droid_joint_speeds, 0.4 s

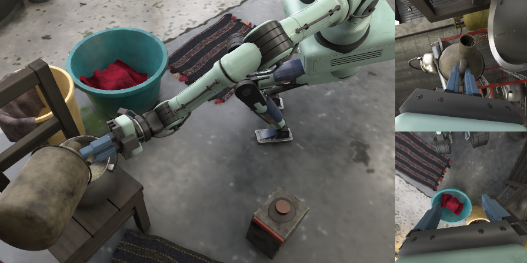R joints -42 21 -14 88 -21 70 33, 372 -35 714, 0 0 -100, 0 100 0, 94. L joints 34 62 21 57 -5 -49 42, 623 530 559, 84 54 1, -19 32 -93, 14. Torso joints 24. Camera 391 966 1218, -4 -60 -80, -100 5 1

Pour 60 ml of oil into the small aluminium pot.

[0.00, 0.00, 0.00, 0.00, 0.00, 0.00, 0.00, 0.00, -0.01, 0.03, -0.02, -0.03, -0.02, -0.03, -0.02, 1.00, 0.000]
